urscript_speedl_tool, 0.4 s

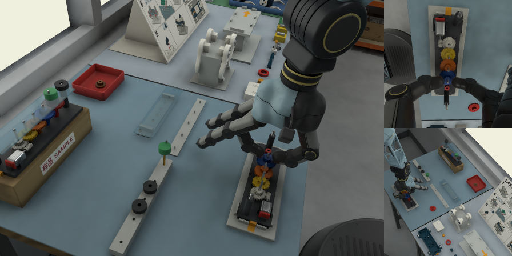R 182 450 439, -4 100 1, -94 -4 32, 14, tips 0 -20 158, 30 124 158, 0 17 161, -30 124 158. Camera 502, 5 66 75, 100 -8 0

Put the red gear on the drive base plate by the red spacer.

speedl(in_tool([0.000, 0.000, -0.005, 0.00, 0.00, 0.00]), a=5)
rq_move(231)
set_thumb([0.000, 0.000, 0.000])
set_index([0.000, 0.000, 0.000])
set_middle([0.000, 0.000, 0.000])
set_ring([0.000, 0.005, -0.007])
